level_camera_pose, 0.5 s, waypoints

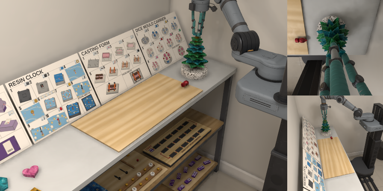R 318 806 2028, -1 100 0, -9 0 100, 32. Base. Camera 1075, 0 52 85, 100 -1 0
R580702757499600500491500600032 B500500500

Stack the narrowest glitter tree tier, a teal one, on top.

R579702757500600500491500600026
